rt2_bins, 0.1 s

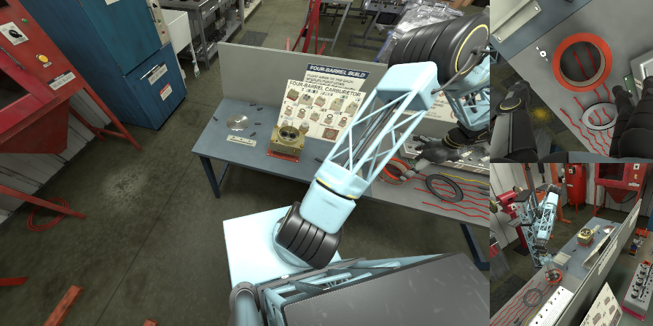R 245 -691 942, 1 -1 -100, 46 -89 1, 152, tips 0 -91 177, 30 124 157, 0 91 178, -30 124 157. Base. Camera 9 187 1614, 54 -12 -83, -22 -98 0

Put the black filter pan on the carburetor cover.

0 119 111 126 127 127 129 0 128 128 128 128 128 128 128 128 128 128 128 128 128 128 128
